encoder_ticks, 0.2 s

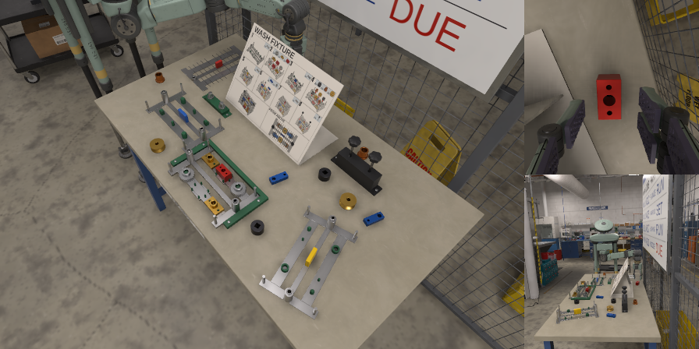R joints -59 101 87 55 -97 -99 27, 791 340 72, 0 0 -100, 41 91 0, 52. Torso joints 610. Base. Camera 1523 -522 958, -42 40 -81, 70 72 0
1377,3197,3037,2673,943,924,2361,52,610,0,0,2048

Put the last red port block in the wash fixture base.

1372,3184,3044,2689,948,938,2339,44,610,0,0,2048
